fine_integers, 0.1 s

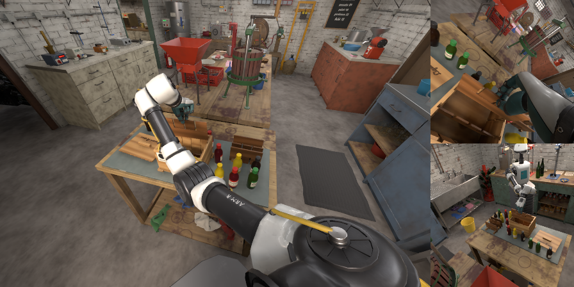R 644 -276 265, -3 -9 -100, 67 -74 4, 0, tips 15 39 124, 24 55 125, 7 54 125, -10 43 56, -22 41 51. Base. Head -35 40. Camera 78 -51 663, 60 -43 -67, -57 -82 2
64396,-27581,26535,28663,11022,-875,14,1509,3943,12382,2398,5466,12534,677,5447,12517,-980,4258,5629,-2187,4122,5133,0,0,0,-6028,7064

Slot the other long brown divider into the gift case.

64430,-27456,25946,28673,11020,-866,26,1677,4938,12032,2293,4875,12336,591,5026,12311,-998,4204,5683,-2112,4043,5196,-4,-2,0,-6022,7062
